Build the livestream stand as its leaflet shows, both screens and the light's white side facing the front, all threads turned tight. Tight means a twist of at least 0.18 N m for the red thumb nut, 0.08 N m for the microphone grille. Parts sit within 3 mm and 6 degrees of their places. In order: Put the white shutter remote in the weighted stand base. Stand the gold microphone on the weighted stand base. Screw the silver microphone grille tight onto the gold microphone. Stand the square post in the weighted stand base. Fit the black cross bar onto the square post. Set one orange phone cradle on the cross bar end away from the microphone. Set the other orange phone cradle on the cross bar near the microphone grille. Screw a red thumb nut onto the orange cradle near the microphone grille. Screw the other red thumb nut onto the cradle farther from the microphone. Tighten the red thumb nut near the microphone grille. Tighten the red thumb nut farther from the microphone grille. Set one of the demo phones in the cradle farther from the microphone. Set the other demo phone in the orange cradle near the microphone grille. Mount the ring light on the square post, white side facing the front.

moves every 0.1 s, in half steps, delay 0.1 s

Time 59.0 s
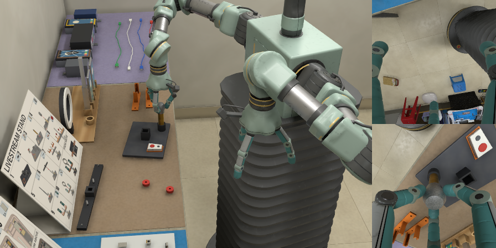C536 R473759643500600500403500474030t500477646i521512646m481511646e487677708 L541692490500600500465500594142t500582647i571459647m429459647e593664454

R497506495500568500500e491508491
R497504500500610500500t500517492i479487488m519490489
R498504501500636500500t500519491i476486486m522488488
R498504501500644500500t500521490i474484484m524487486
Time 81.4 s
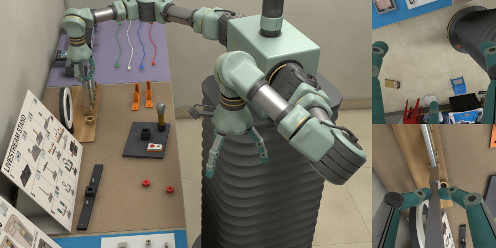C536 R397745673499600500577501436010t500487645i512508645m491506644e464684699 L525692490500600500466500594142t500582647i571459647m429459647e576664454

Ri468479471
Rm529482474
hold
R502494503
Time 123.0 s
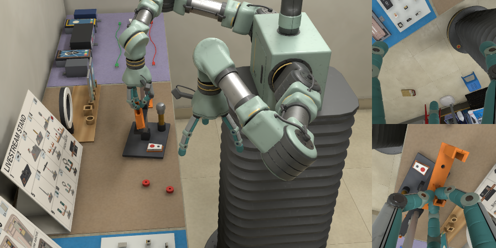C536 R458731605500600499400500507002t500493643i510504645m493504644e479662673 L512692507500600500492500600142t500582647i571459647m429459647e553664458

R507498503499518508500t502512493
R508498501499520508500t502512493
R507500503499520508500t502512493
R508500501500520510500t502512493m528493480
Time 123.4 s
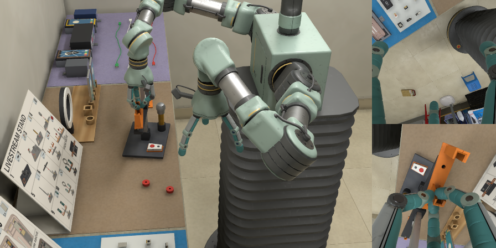C536 R458731605495600499402496517002t500493643i510504645m492504644e479662674 L512692507500600500492500600142t500582647i571459647m429459647e553664458

R507500503500520510500t502511493
R507498503499516508500t502511493i467488472m528493481
Rt502511494
Rt502511494
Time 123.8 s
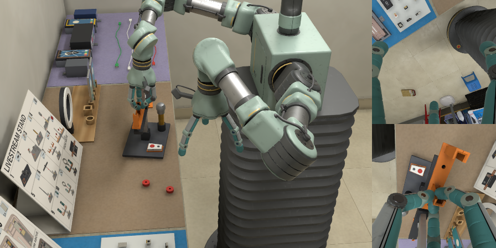C536 R459732605490600499404491527002t500493643i510504645m492504644e480662675 L512692506500600500492500600142t500582647i571459647m429459647e553664458

Rt502511494
Rt502510494i467488473m528494481
Rt502510495i468488474m527494482
Rt502509495m526495483
R504498502500498500500t502508495i469489475
R502500503500496497500t502507495i470489476m525496484
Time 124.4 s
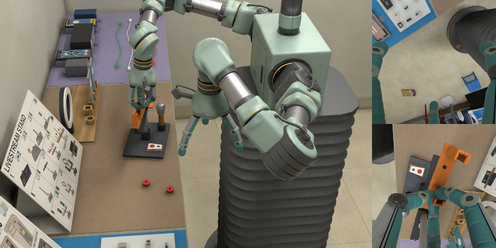C536 R459732605490599499404491528002t500493644i510505645m492504644e480662675 L512692507500600500492500600142t500582647i571459647m429459647e553664458

R502500503502494496500t502507496i470490477m524496485
R501502502502492496500t502507496m525496484
R503504500t502509495i468488474m527495482
R501508502t502509495
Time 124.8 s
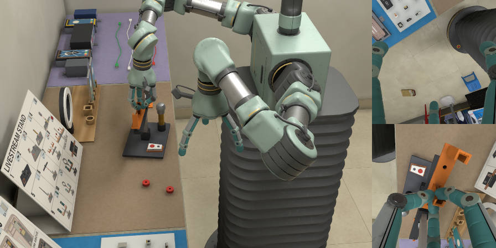C536 R459732605492600499403492525002t500493644i510505645m492504644e479662674 L512692507500600500492500600142t500582647i571459647m429459647e553664458

R502512503t502509495
R502514503t502509495
R502516503t502509495
R502516503t502509495
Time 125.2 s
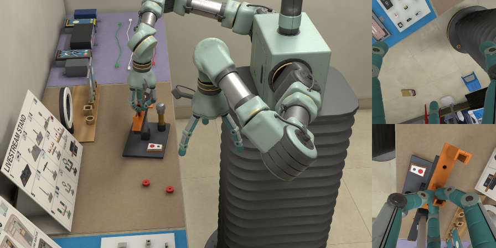C536 R459735605492600500403492524002t500493644i510505645m492504644e479664674 L512692507500600500492500600142t500582647i571459647m429459647e553664458

Rt502509495
Rt502508495
R503500500t502508496
Rt502508496i468489474
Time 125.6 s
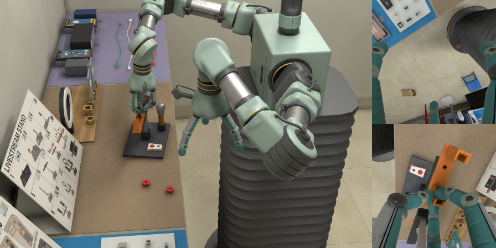C536 R459737605492600500403492524002t500493644i510504645m492504644e479665674 L512692507500600500492500600142t500582647i571459647m429459647e553664458

Rt502508495
Rt502508495
Rt502507496m526496484
R502500503500498500500t502508496m526496483
R501502502500496500500t502508495m527495482
R503504500t502508495
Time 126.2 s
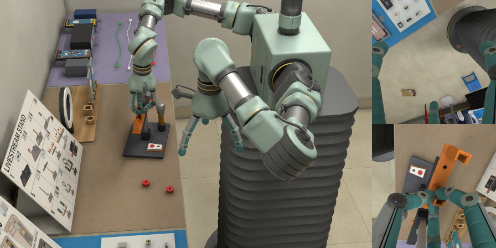C536 R459737605492600500403492523002t500493644i510505645m492504644e479665674 L512692507500600500492500600142t500582647i571459647m429459647e553664458

R503504500t502508496
R503502500500498500500t502508496
R504500502500496500500t502508496i467488473
Rt502508495i468489473
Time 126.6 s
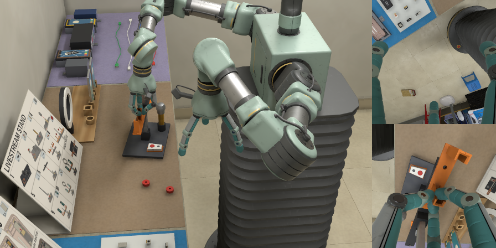C536 R459738605492600500403492521002t500493644i510505645m492504644e479665673 L512692507500600500492500600142t500582647i571459647m429459647e553664458

R503498505t502507496i468489474m526496483
R502498506500502500500t502507496i469489475m526496484
R501498504500506500500t502507497
R500498503500508500500t502507497
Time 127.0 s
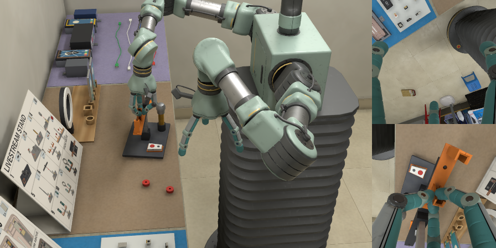C536 R459738605492600500403493522002t500493644i510505645m492504644e479665674 L512692507500600500492500600142t500582647i571459647m429459647e553664458

Rt502507496
R502500499498502501500t502506496i469490476m525496484
R503500500498498501500t502505497i470491478m524497486
R503502500t502505497i471491478m523497486
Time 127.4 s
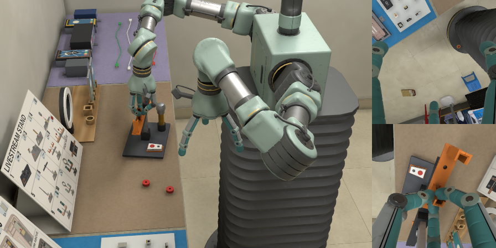C536 R459738605492600500403492524002t500493644i509505645m492504645e479666673 L512692507500600500492500600142t500582647i571459647m429459647e553664458

R502502503500496500500t502506497i470491477m524496485
Rt502506497i470490477
Rt502506496i470490476m525496484
Rt502506496
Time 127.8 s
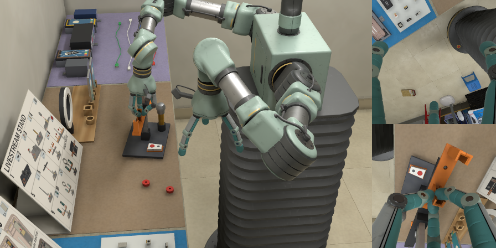C536 R459739605492600500403493522002t500493644i509505645m492504645e478666673 L512692507500600500492500600142t500582647i571459647m429459647e553664458

Rt502506497
Rt502508496i469489475m527495483
Rt502507496i474491481m520492487
Rt501502499i490497495m508498496
Rt500499500i501500500m500501500
Rt500498500i502501500m499502500
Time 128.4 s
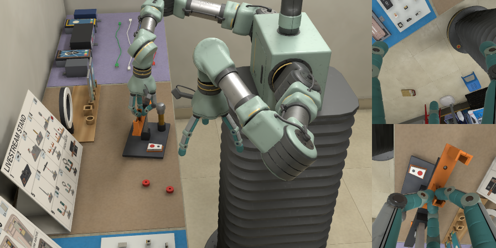C536 R459739605492600500403493522004t500492644i510505645m491503645e478666673 L512692507500600500492500600142t500582647i571459647m429459647e553664458

Rt500497500i502502500m498502500
Rt500496500i502502500m497502500
Rt500487501i510507500m488508500
Rt500487502i512509501m488508501
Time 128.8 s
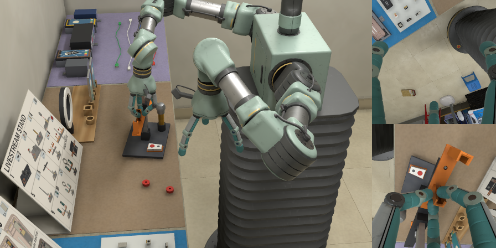C536 R459739605492600500403493522012t500488644i514507645m488506645e478666673 L512692507500600500492500600142t500582647i571459647m429459647e553664458

Rt500489502i509507501m491506502
Ri503502501
hold
hold
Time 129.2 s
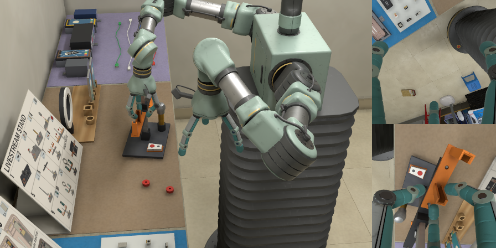C536 R459739605492600500403493522036t500475646i523513646m477513647e478666674 L512692507500600500492500600142t500582647i571459647m429459647e553664458

R504482502t500499500
R504464502
R502446503500502500500
R503434505500504500500
R501418512499510498500
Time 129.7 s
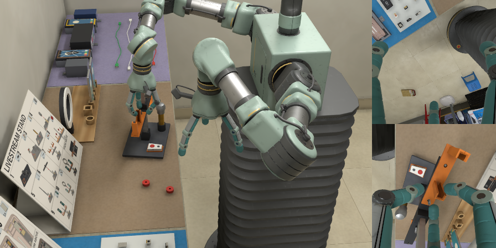C536 R459734605492600500403493522037t500474646i523513646m477513647e479662674 L512692507500600500492500600142t500582647i571459647m429459647e553664458

R501402522499514498500
R500390544499518498500
R501390568498520497500
R501406595498522497500
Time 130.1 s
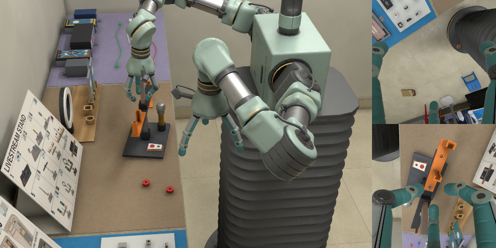C536 R459718609493600500405493530037t500474646i523513646m477513647e484652679 L512692506500600500492500600142t500582647i571459647m429459647e553663458

R499434616498524497500
R499472630499524498500
R498506636500524497500
R498536636500524497500
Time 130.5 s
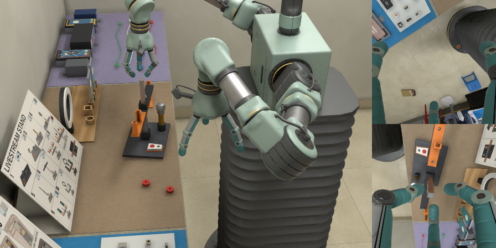C536 R458708628494600499410495542037t500474646i523513646m477513647e492649695 L512692507500600500492500600142t500582647i571459647m429459647e553664458

R498554632500524497500
R498566629500524497500
R497572624500522497500
R498576622499522498500
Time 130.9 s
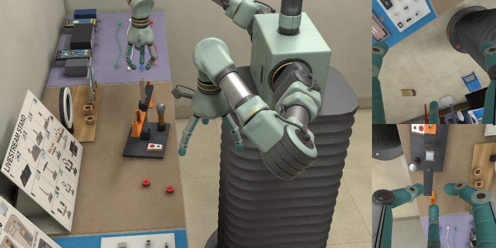C536 R457717649496600500416497554037t500474646i523513646m477513647e499657710 L512692507500600500492500600142t500582647i571459647m429459647e553664458

R500580620499522498500
R498584619500524497500
R500584618500524497500
R499584616500524497500
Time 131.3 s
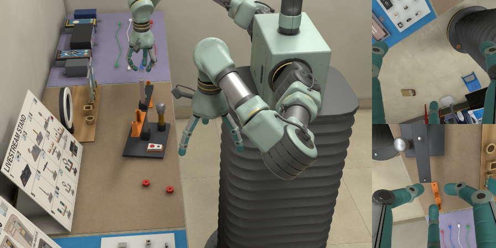C536 R457731669497600500424498565037t500474646i523513646m477513647e507666721 L512692507500600500492500600142t500582647i571459647m429459647e553664458

R499586616500524497500
R498588612502524499500
R499592609502524499500
R500596593502522499500
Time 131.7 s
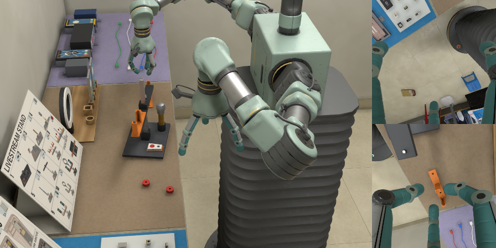C536 R456745687499600500433500574037t500474646i523513646m477513647e514674728 L512692507500600500492500600142t500582647i571459647m429459647e553664458

R500596576500520500500
R500586549500516500500
R501570526500510500500
R503544510500506500500
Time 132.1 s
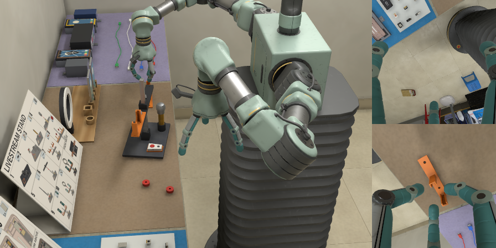C536 R455761699500600500442500581037t500474646i523513646m477513647e516681729 L512692507500600500492500600142t500582647i571459647m429459647e553664458

hold
R502506499
hold
hold
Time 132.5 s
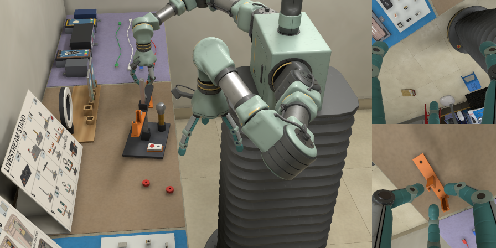C536 R455765700500600500443500582037t500474646i523513646m477513647e515682729 L512692507500600500492500600142t500582647i571459647m429459647e553664458

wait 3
R503496498
hold
hold
R502496499
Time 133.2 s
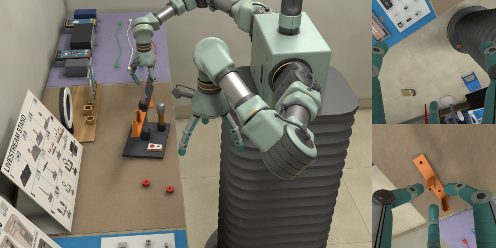C536 R455765700500600500443500582037t500474646i523513646m477513647e515682729 L512692507500600500492500600142t500582647i571459647m429459647e553664458

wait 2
R504508499
R506518498
R506532498
R504538499
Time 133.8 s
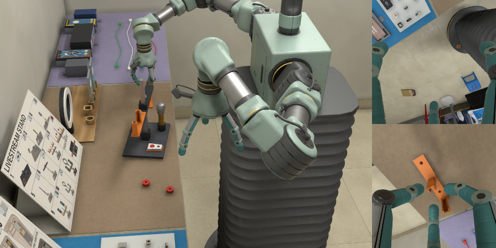C536 R456767699500600500443500582037t500474646i523513646m477513647e515683729 L512692507500600500492500600142t500582647i571459647m429459647e553664458

R503542500
R503540500
R502534499
R502526499
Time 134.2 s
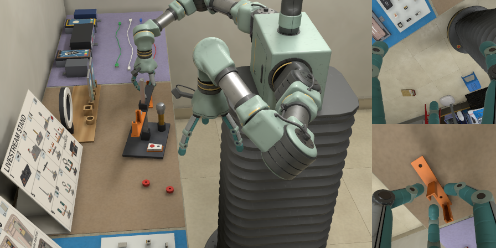C536 R456774699500600500443500582037t500474646i523513646m477513647e514686728 L512692507500600500492500600142t500582647i571459647m429459647e553664458

R503516500
hold
hold
hold
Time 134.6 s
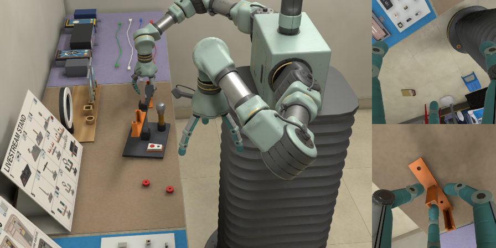C536 R456777699500600500443500582037t500474646i523513646m477513647e514687728 L512692507500600500492500600142t500582647i571459647m429459647e553664458

Rt500504500i497498500m504498500
R502498499t500512500i490494500m511494500
Ri490494500m511494500
Rt500511500i490494500
Rt500508497i489494495m511494494
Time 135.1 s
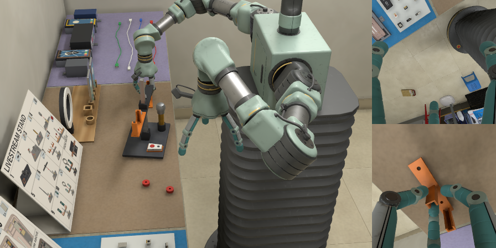C536 R456777699500600500443500582017t500485647i515508647m486508647e513687728 L512692507500600500492500600142t500582647i571459647m429459647e553664458

Rt500518490i477487485m524486484
Rt500521486i475486480m527483478
Rt500520487m526484479
Rt500522486i476488481m527482477
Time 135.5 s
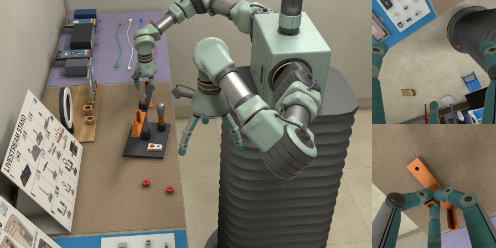C536 R456777699500600500443500582003t500490645i507503643m492506645e513688728 L512692507500600500492500600142t500582647i571459647m429459647e553664458

Rt500523485i475487479m529481475
Rt500524484i474487478m529481474
Rt500524483i473487477m530480472
hold
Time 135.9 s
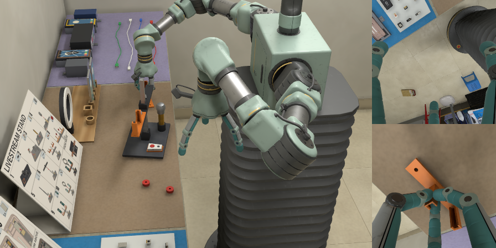C536 R456777699500600500443500582002t500490644i507502643m492506644e513688728 L512692507500600500492500600142t500582647i571459647m429459647e553664458

R503488500t500525482i472487475m530479471
R503474500
R503454500i471486475m531479470
R502436499502502499500
R502414499500504497500
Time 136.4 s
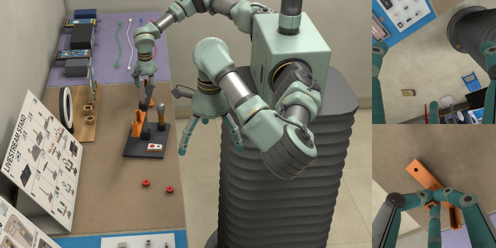C536 R456773699500600500443500582002t500491644i507502643m492506644e515685729 L512692507500600500492500600142t500582647i571459647m429459647e553664458

R502394499502508496500
R502376496502510496500
R501366492502510496500
R503364480502510496500i471487475m531478469
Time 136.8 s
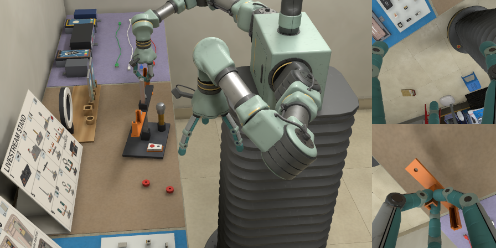C536 R456756699502600501447500585002t500491644i507502643m492506644e516678730 L512692507500600500492500600142t500582647i571459647m429459647e553664458

R505368462501510494500
R506378439501510494500
R506394415502510496500
R506414395504510495500
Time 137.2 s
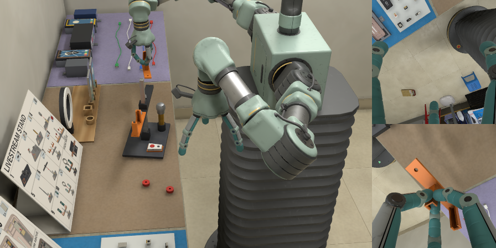C536 R456736693504600501452501588002t500491644i507502643m492506644e514669727 L512692507500600500492500600142t500582647i571459647m429459647e553664458

R508434379504510495500
R509452371504510495500
R510464365502510496500
R511484370502510496500i471488476m530477469
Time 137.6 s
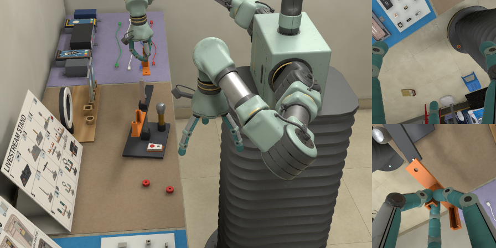C536 R457725673507600503457500590002t500491644i507502643m492506644e504663718 L512692507500600500492500600142t500582647i571459647m429459647e553664458

R510504383500510497500
R510528410500508497500
R505542445499506498500
R504542475499504498500
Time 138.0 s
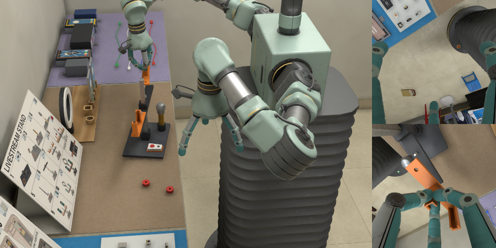C536 R459726655509600504461500592002t500491644i506503643m492506644e496664709 L512692507500600500492500600142t500582647i571459647m429459647e553664458

R503528493
hold
hold
hold
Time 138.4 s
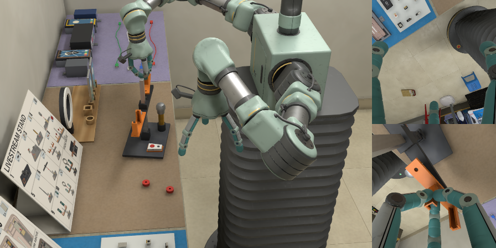C536 R459731653509599504463500593002t500491644i506503643m492506644e495666708 L512692507500600500492500600142t500582647i571459647m429459647e553664458

hold
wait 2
R502498503
R503498505i472489477m530476468
hold
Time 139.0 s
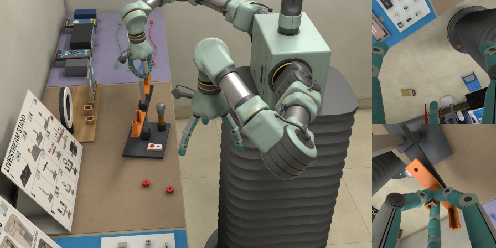C536 R459731653509599503463500593002t500491644i506503643m492506644e495667708 L512692507500600500492500600142t500582647i571459647m429459647e553664458

R502498503
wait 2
R503498500500504500500
R503498500502508499500
R504498502502510499500
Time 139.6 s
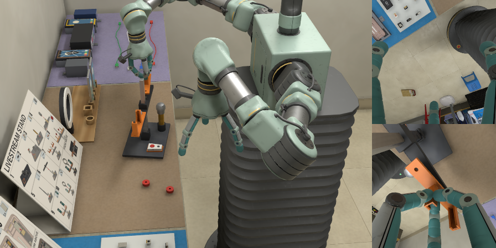C536 R459731653509599503464500593002t500491644i506503643m492506644e495667708 L512692507500600500492500600142t500582647i571459647m429459647e553664458

R504498502502510499500
R505498504499510498500
R504496502499510498500
R502496503499508498500
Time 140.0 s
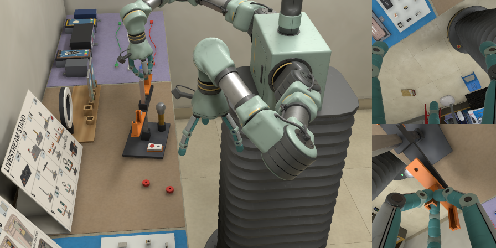C536 R459731654511599503469500595002t500491644i506503643m492506644e495667709 L512692507500600500492500600142t500582647i571459647m429459647e553664458

hold
R503498500500502500500
hold
R503498500t500526481i472490478
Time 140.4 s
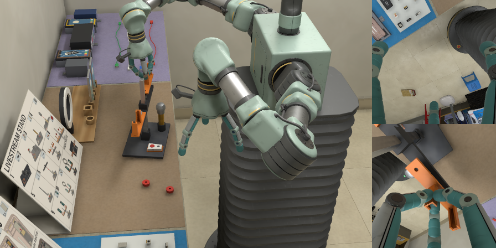C536 R459731654511599503472501596002t500491644i506503643m492506644e495667709 L512692507500600500492500600142t500582647i571459647m429459647e553664458

hold
hold
R504502502
R504504502501500502500
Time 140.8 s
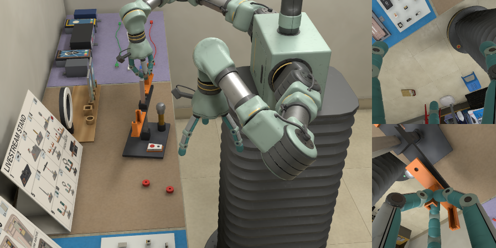C536 R459731654511599503472500596002t500491644i506503643m492506644e495667709 L512692507500600500492500600142t500582647i571459647m429459647e553664458

R504508502
R503510500i473489479m530475467
R503514500
R503516500
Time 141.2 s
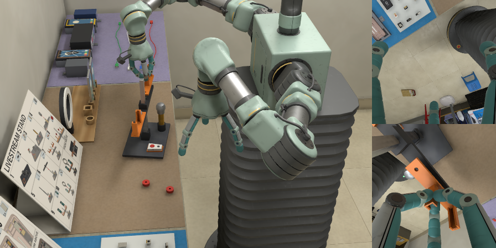C536 R459733654511599503472500596002t500491644i506503643m492506644e495668709 L512692507500600500492500600142t500582647i571459647m429459647e553664458

R503518500
R503514500
hold
R501502502
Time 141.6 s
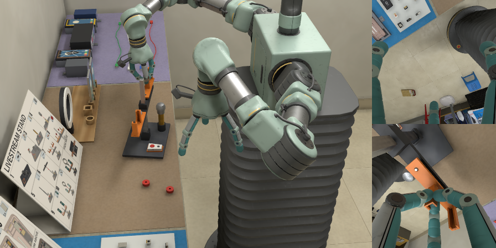C536 R459736654511599503472500596002t500491644i506503643m492506644e495670709 L512692507500600500492500600142t500582647i571459647m429459647e553664458

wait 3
R503498500
R503500500500498500500
R503502500
R501504502
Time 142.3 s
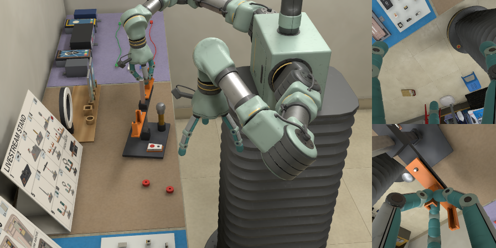C536 R459737654511599503471500596002t500491644i506503643m492506644e495670709 L512692507500600500492500600142t500582647i571459647m429459647e553664458

R502504503500498500500
R501502504500496500500i474490480m531475466
R501500502
R500500500500496500500
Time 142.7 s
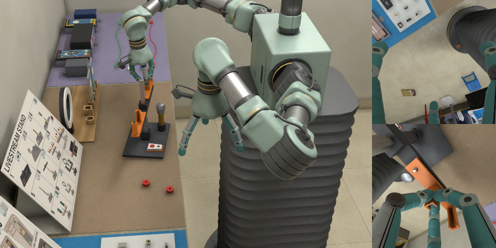C536 R459737654511599504470500595002t500491644i506503643m492506644e495670709 L512692507500600500492500600142t500582647i571459647m429459647e553664458

R502498496500500500500
R503498498500504500500
R506498498500508500500
R506500501500508500500
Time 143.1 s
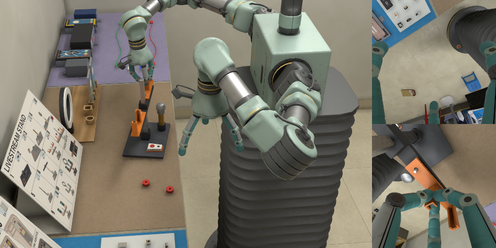C536 R459737653511599504470500595002t500491644i506503643m492506644e494670708 L512692507500600500492500600142t500582647i571459647m429459647e553664458

R504500502500504500500
R502502503500500500500
R501502502500496500500
R501504502
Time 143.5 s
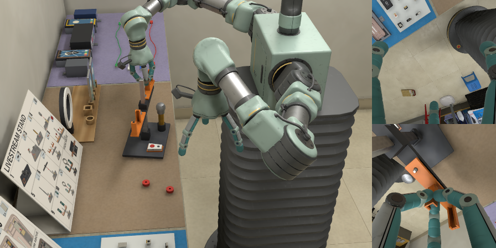C536 R459738654511599503472500596002t500491644i506503643m492506644e494671709 L512692507500600500492500600142t500582647i571459647m429459647e553664458

hold
hold
hold
R503496500
R502492499
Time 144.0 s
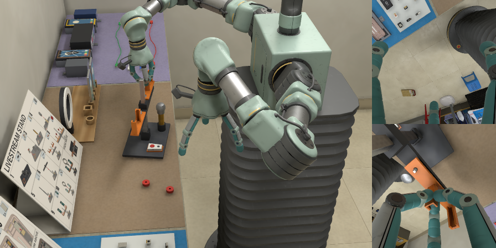C536 R459738654511599503471500596002t500491644i506503643m492506644e494671709 L512692507500600500492500600142t500582647i571459647m429459647e553664458

R502488499
R503486500
Ri475490481m531475465
hold
